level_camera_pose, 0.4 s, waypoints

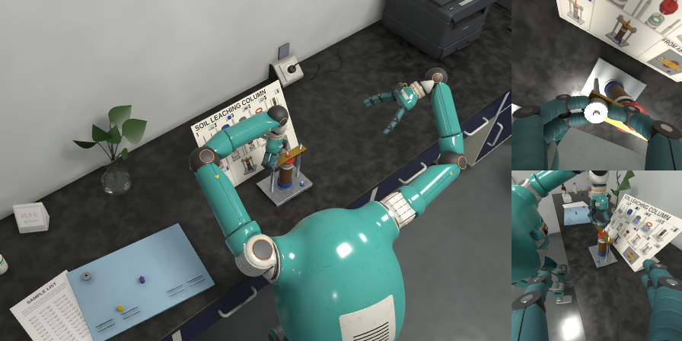R 458 1321 1393, -80 55 -25, -32 -4 95, 126, tips 0 -75 146, 12 74 147, -12 74 147. L 97 1465 1293, -1 100 1, 45 -1 89, 20, tips 0 20 129, 12 -17 130, -12 -17 130. Base. Camera 2467, 2 76 65, 100 -2 0
R614830598420555475468496595126t500500500i500500500m500500500 L524866573499600501545499589020t500500500i500500500m500500500 B500500500

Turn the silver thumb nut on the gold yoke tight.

R615830598 L525867573500600501597500523005t500495498i500503499m500505498
